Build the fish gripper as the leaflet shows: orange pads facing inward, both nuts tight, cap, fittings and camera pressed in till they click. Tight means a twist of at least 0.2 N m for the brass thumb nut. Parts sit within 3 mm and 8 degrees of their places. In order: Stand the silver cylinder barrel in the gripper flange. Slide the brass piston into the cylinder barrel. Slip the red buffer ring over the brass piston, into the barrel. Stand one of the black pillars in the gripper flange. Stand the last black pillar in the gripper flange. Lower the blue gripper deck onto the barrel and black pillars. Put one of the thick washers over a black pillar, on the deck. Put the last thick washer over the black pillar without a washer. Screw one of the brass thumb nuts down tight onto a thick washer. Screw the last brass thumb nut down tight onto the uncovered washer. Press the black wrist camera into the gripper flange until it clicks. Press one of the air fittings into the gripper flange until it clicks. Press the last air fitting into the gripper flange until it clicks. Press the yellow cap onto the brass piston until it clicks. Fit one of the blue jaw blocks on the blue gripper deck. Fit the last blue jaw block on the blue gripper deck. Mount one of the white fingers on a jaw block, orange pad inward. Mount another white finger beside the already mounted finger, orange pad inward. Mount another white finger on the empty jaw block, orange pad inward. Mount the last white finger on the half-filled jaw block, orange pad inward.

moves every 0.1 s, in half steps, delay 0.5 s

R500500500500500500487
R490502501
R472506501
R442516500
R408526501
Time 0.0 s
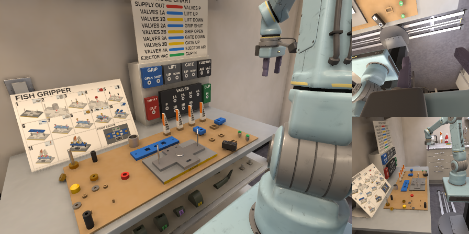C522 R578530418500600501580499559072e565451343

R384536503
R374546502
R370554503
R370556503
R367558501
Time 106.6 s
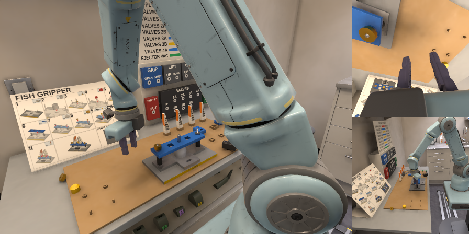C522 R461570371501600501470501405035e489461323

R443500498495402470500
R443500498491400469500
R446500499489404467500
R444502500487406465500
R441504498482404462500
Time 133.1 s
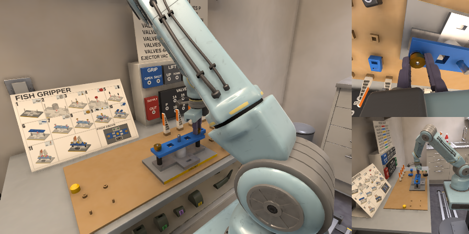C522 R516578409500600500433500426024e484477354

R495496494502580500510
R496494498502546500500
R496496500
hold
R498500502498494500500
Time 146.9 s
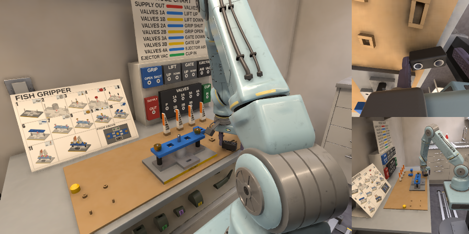C522 R539595409500600500586500449069e524474372

hold
hold
hold
R498492500
R498478500500498500490
R489464493500490500500
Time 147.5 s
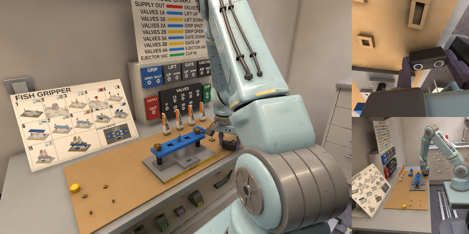C522 R539595409500600500586500449053e524474372

R474452482498478500500
R450458465498460500500
R426476447500440500500
R411492436500426500500
R401498429498418500500
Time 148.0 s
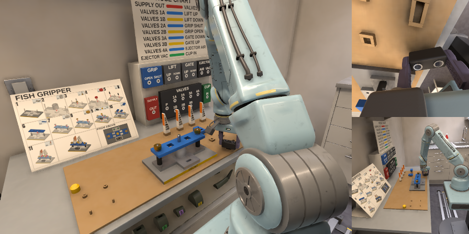C522 R538592409500600500587500450053e523471369

R403500431498420500500
R407500433500422502500
R420504442500432502500
R442508458500452500500
R463512475498472500500
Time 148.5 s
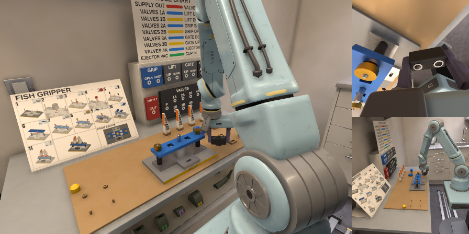C522 R520585396500600500600500500053e517463355

R485514489498486500500
R498510498
hold
hold
R500500500
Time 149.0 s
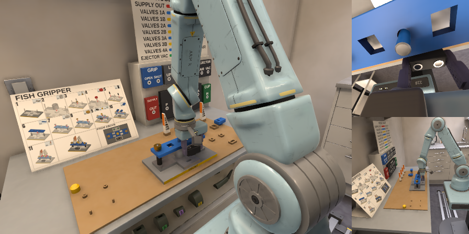C522 R500586381500600500582500557053e511461349

R498504500
R498508498
R498510500
R500510500
R500510500
R500508500502500500500
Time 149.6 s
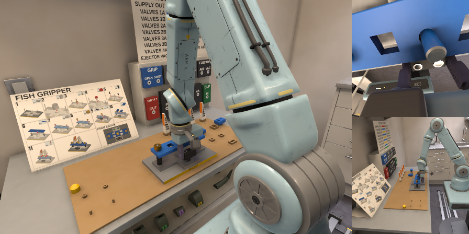C522 R499588380500600500580500560053e510462351

R500506500
hold
hold
hold
R500504500
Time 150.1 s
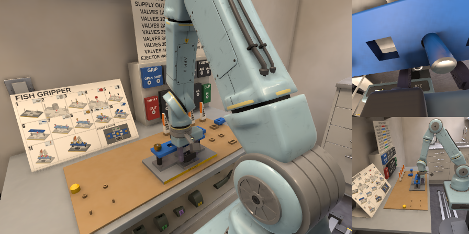C522 R498591380500600500580500560053e509464353

R500508500
R500510500
R500514500
hold
hold
R498504500
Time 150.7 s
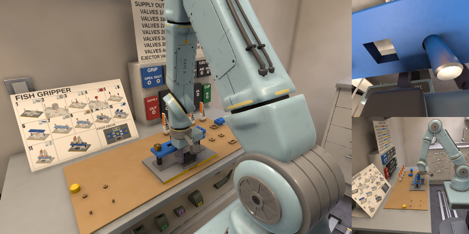C522 R498591380500600500580499560053e508464354

R498498500498500500500
R500496500
hold
hold
R500500500500500500500
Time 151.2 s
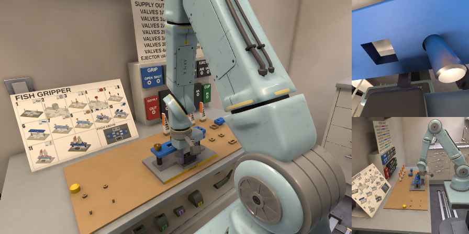C522 R499592380500600501580499560053e508464354

hold
hold
hold
R500500500500500500510
R500500500500500500508
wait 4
R498490498
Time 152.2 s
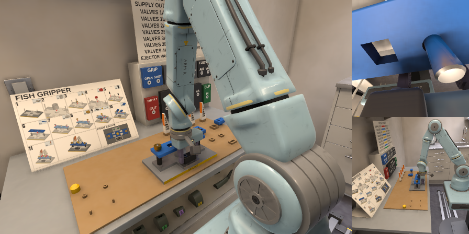C522 R499592380500600501580500560054e509464354

R496478498498500500500
R496468498
R502468502500502500467
R517478510500506500500
R539492524500514500500
R567500544500526500500
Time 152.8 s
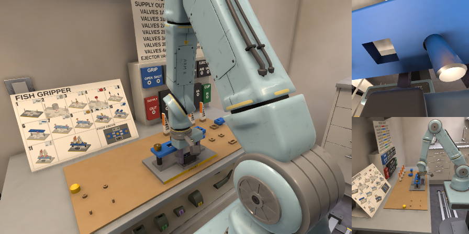C522 R498590379500600500580500560061e509463352

R592502555500536500500
R607504564500542500500
R611506569500544500500
R611506569500542500500
R613506567500542500500
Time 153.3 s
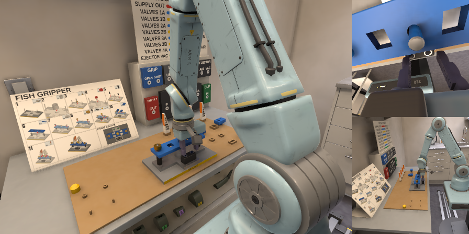C522 R504585383500600500585500553030e515461351

R613506569500544498500
R611508569500544498500
R605506564502540500500
R598504559502536500500
R573502543500528500500
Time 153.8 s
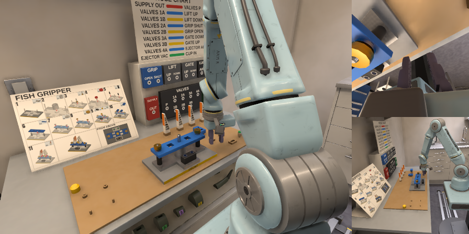C522 R530586400500600500598500520028e527464360

R543502528500518500500
R519500512
hold
hold
hold
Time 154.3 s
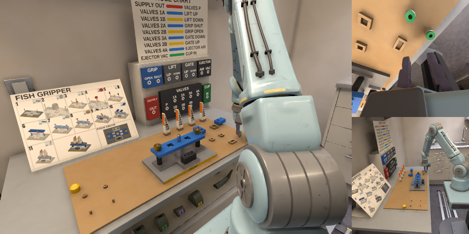C522 R561587419500600500598500478028e541474373

R500512502500502498500
R502524502
R504526502500500500500
R506520497
R504510500
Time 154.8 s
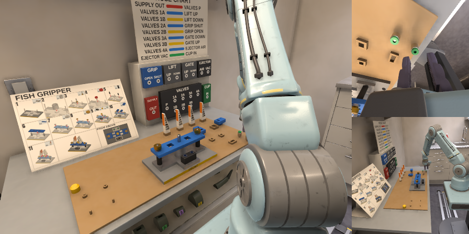C522 R565587422500600500596500473028e542475374

R500504500
hold
hold
hold
R500500500500500500481
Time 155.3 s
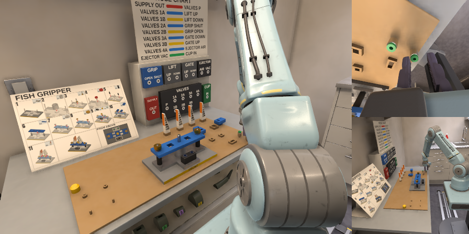C522 R566592422500600500596500473028e543478377

hold
hold
hold
hold
hold
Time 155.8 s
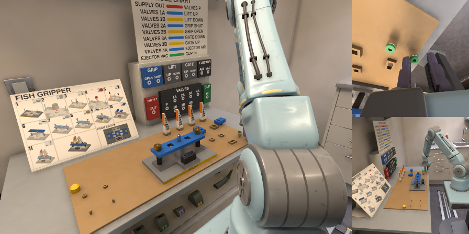C522 R566593422500600500596500473028e543478377

hold
R498500500500500500490
hold
R500500500
R502494500
R500486500
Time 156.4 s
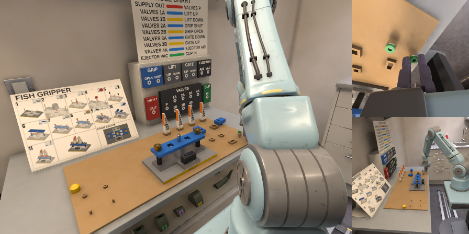C522 R566593422500600500596500473013e543478377

R490468499500508500500
R471448495500524500500
R447436489500546500500
R422432488500568500500
R404434485500584498500
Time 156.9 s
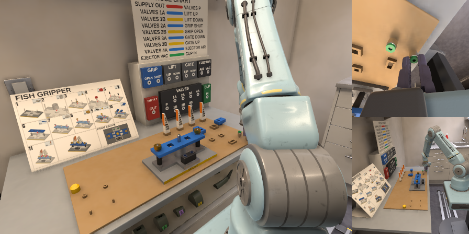C522 R566591422500600500596500473013e543477377

R400442484500588498500
R402450484500586500500
R402462484500586502500
R400476482500586500500
R398486482500590500500
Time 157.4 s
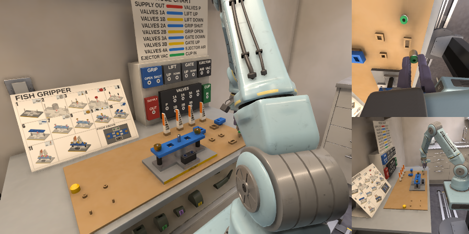C522 R550575419500600500571500429013e525468365

R396494482502592500500
R394502480502592500500
R396520480500590500500e402536467
R402540484500588502500
R422564488502570502500
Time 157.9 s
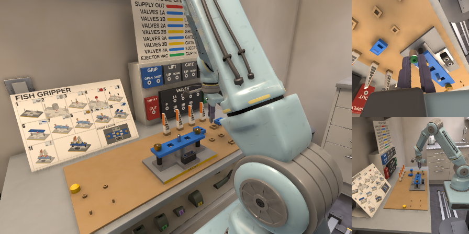C522 R523566414500600500496500400013e504465352

R453580491502542500500
R481572496500518500500
R494550501
R502524500
hold
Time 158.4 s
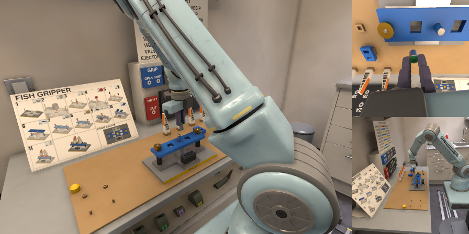C522 R496574409500600500425500434013e478476345

hold
hold
R502504500498502502500
R502508500498502504500
R504508500498500504500
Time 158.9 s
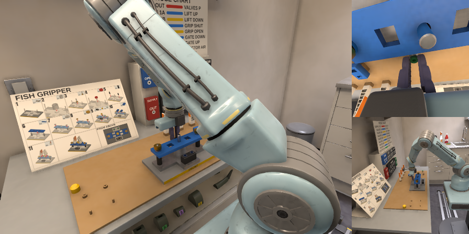C522 R494585408500600500420500440013e473483349

R502508498
R500508500
R500508500
R500508500
R500508500
hold
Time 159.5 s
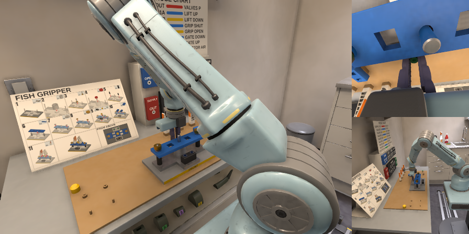C522 R494587408498600499420497441013e474483351

R500502500
hold
hold
hold
R500504500
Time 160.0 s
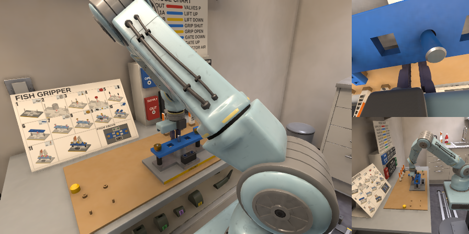C522 R494589408498600499420497441013e474484352

R500508500
R500510500
R500514500
R500518500
R500522500
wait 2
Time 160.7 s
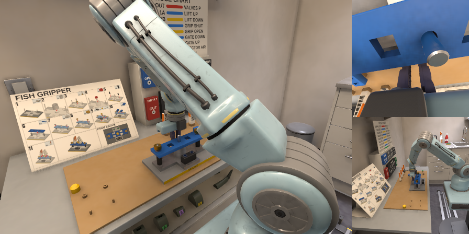C522 R494589408497600499420497441013e474484352

R498514500
R498508500
R498502500
R498498500
R500496500
hold
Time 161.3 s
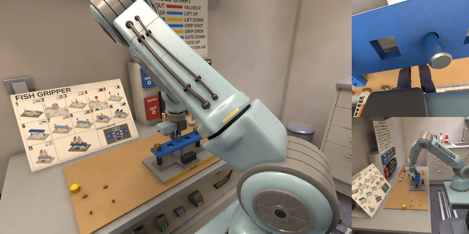C522 R494590408497600499420497441013e474484353

hold
R500500500
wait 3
R500500500500500500510
R500500500500500500508
hold
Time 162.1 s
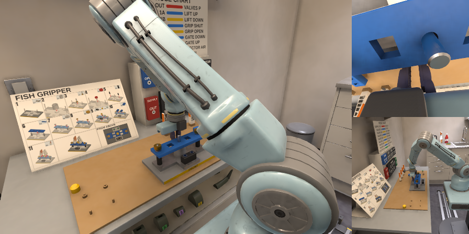C522 R494590408498600499420498441013e474484352

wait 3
R502482502
R506460503498500500507
R521436508
R538426514
R571442523
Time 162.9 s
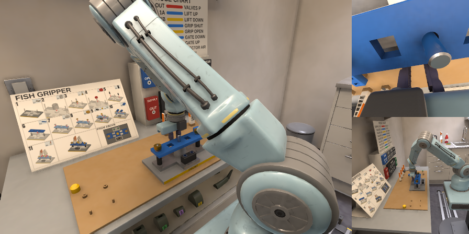C522 R494590408498600499420498441021e474484352

R598468533502500498500
R616488539
R621502540
R621516540500500498500
R623528540
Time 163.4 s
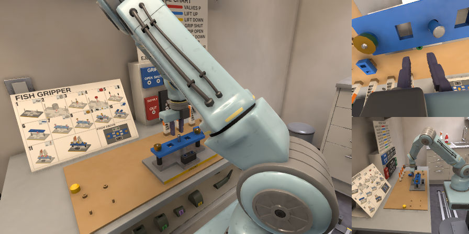C522 R501575410498600499420497440028e482476350

R625538540
R621546540
R610544535502500498500
R595538531
R564526520
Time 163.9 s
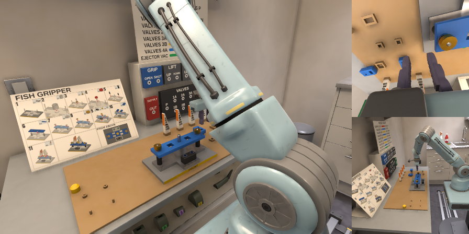C522 R532575421499600499420499440028e498479368

R533516511
R513506505
hold
hold
hold
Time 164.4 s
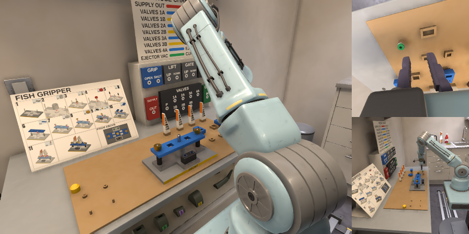C522 R562586431500600500420500441028e515490385

R498512498
R498524498
R496526498
R496522496
hold
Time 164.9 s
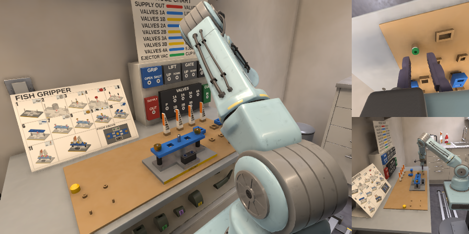C522 R564587432500600500420500441028e516490386

hold
hold
R500500500500500500481
hold
hold
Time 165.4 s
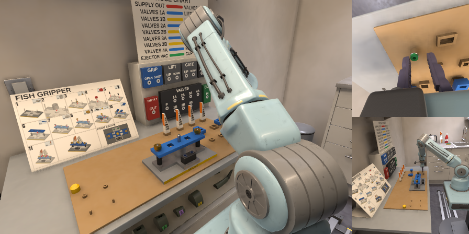C522 R564593431500600500420500441028e516493387

hold
hold
hold
hold
R500500500500500500490
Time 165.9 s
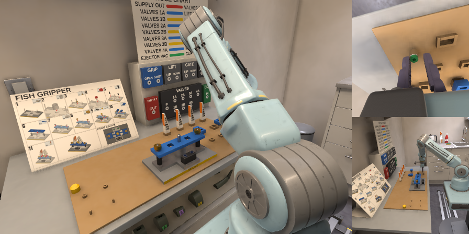C522 R564593431500600500420500441014e516493387

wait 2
R500490500
R498472498
R483444494
R462414486
R431402477
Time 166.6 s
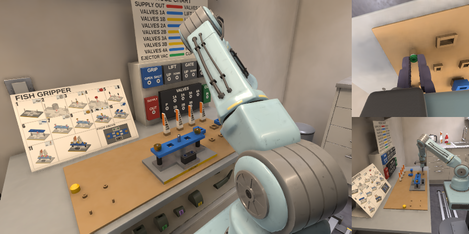C522 R564593431500600500420500441012e516493387

R402410465
R381436457
R377470454
R377492456
R375498454
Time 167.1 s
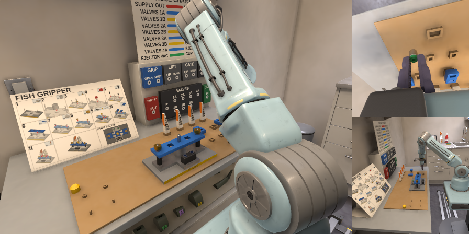C522 R558578429500600500420500440012e510482376

R373500452
R377502454
R379514456
R381534455
R400556464
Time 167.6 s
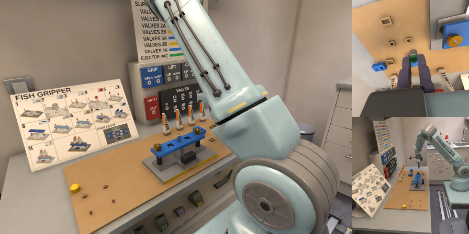C522 R526567417500600500420500441012e491473354

R429576475
R460572486
R485552495
R498528498
hold
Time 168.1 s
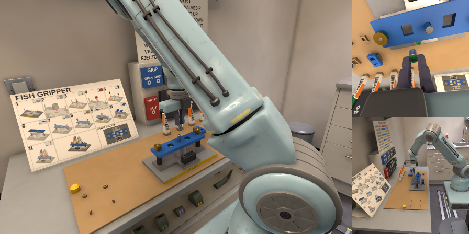C522 R493572404500600500420500440012e475476340

R500502500
hold
hold
R500502500
R502506500500500502500
